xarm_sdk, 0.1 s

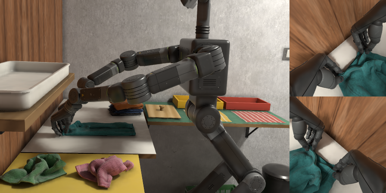R 636 -87 817, -6 20 -98, 95 30 0, 0, tips 16 38 125, 22 50 126, 4 51 125, -13 47 121, -27 49 109. L 634 35 818, -6 -20 -98, -96 29 0, 1, tips 16 -35 125, 22 -52 126, 4 -52 126, -13 -47 121, -27 -49 109. Base. Camera 391 1409 1283, -9 -97 -20, -100 8 5
right.set_servo_cartesian([635.7, -86.9, 817.4, 179.8, -12.1, 107.5])
right.set_gripper_position(0)
right.move_thumb(15.7, 38.0, 124.6)
right.move_index(22.2, 50.4, 125.7)
right.move_middle(3.5, 51.3, 125.3)
right.move_ring(-12.9, 46.9, 121.2)
right.move_little(-27.2, 49.2, 109.0)
left.set_servo_cartesian([634.1, 35.5, 818.1, -179.9, -12.0, -106.7])
left.set_gripper_position(13)
left.move_thumb(16.4, -35.4, 125.0)
left.move_index(21.9, -52.0, 126.2)
left.move_middle(4.3, -51.7, 126.0)
left.move_ring(-12.6, -46.8, 121.2)
left.move_little(-27.3, -49.1, 109.3)
base.move(0.0, 0.0, 0.0)

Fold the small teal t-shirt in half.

right.set_servo_cartesian([634.5, -88.0, 813.8, 180.1, -12.0, 107.4])
right.move_thumb(19.6, 73.5, 106.4)
right.move_index(18.5, 30.0, 115.6)
right.move_middle(4.5, 42.1, 120.1)
right.move_ring(-12.9, 46.7, 121.1)
right.move_little(-27.0, 49.4, 109.0)
left.set_servo_cartesian([634.5, 36.2, 816.0, -179.9, -11.9, -106.6])
left.set_gripper_position(0)
left.move_thumb(19.9, -72.5, 106.2)
left.move_index(18.4, -28.5, 115.0)
left.move_middle(4.9, -39.9, 119.3)
left.move_ring(-12.6, -47.2, 121.6)
left.move_little(-27.0, -49.2, 109.2)
base.move(0.0, 0.1, 0.0)
